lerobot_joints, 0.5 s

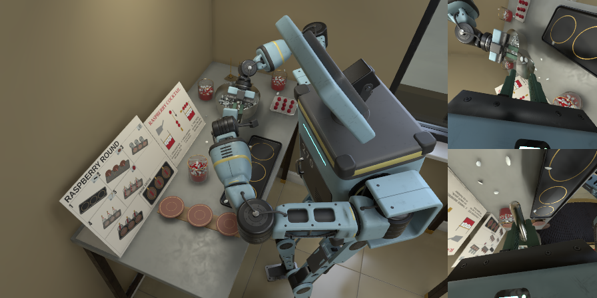R joints 88 119 -93 131 -55 49 104, 256 -403 1027, 35 58 -74, -91 41 -11, 15. L joints 97 -5 -81 88 103 -48 66, 304 -271 1133, -29 -75 -59, 21 55 -81, 27. Torso joints 497. Base. Camera 529 609 1970, -15 -66 -74, -98 20 1
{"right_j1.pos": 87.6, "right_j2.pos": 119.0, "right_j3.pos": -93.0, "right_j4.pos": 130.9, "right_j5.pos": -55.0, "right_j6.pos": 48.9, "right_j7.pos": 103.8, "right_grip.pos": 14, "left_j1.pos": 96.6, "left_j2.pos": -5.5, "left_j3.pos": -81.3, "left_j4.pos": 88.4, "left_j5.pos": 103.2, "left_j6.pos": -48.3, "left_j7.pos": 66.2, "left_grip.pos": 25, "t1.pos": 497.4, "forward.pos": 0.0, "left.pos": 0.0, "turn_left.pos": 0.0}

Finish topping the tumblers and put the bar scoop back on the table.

{"right_j1.pos": 87.6, "right_j2.pos": 119.0, "right_j3.pos": -93.0, "right_j4.pos": 131.0, "right_j5.pos": -54.9, "right_j6.pos": 48.9, "right_j7.pos": 103.9, "right_grip.pos": 0, "left_j1.pos": 95.4, "left_j2.pos": -2.9, "left_j3.pos": -79.9, "left_j4.pos": 90.4, "left_j5.pos": 104.0, "left_j6.pos": -48.0, "left_j7.pos": 65.0, "left_grip.pos": 25, "t1.pos": 497.4, "forward.pos": -0.1, "left.pos": 0.0, "turn_left.pos": 0.0}
